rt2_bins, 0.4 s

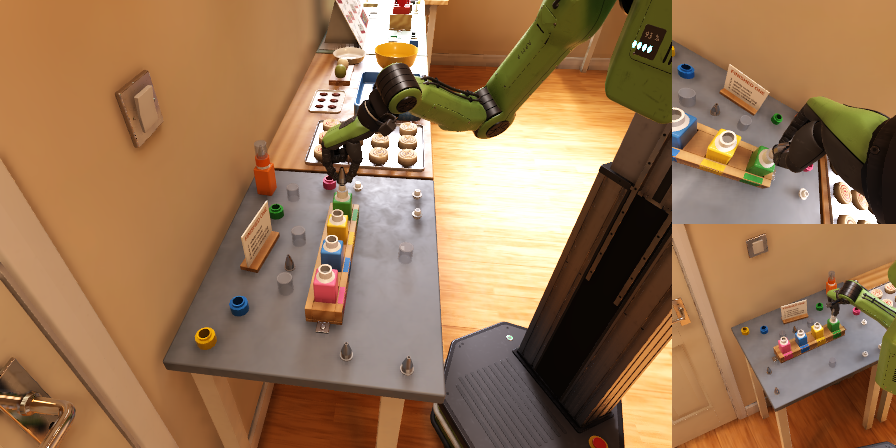R 465 -313 141, 0 0 -100, 79 -61 0, 6, tips 15 31 124, 16 59 125, 7 46 63, -10 44 55. Base. Camera 742 388 657, -27 -71 -65, -93 37 -2

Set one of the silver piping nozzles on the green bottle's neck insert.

0 128 129 121 128 128 132 255 128 128 128 128 128 128 128 128 128 128 128 128 128 128 128
